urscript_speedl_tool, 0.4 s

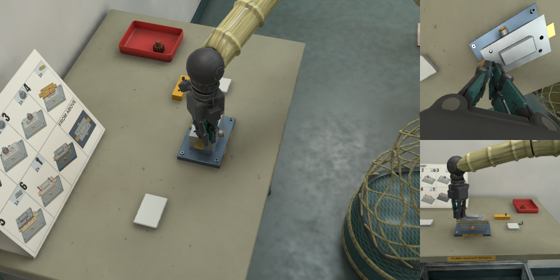R -9 1031 900, 0 100 0, 87 0 49, 8. Camera 1132, 0 76 65, 100 0 0

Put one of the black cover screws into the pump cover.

speedl(in_tool([0.000, 0.000, 0.000, 0.00, 0.00, 0.00]), a=5)
rq_move(202)
